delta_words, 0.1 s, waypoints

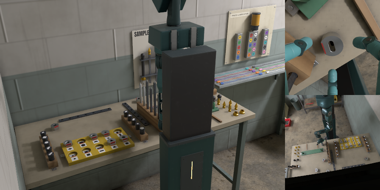R 181 925 1625, 0 100 0, 72 0 -70, 79, tips 0 -48 153, 42 24 152, -41 24 153. Base. Camera 990, -1 42 91, 100 3 0

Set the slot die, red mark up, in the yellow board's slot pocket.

R left 1 down 4 tipaway 0 close 6t500505500i496498500m504497500 B500500500
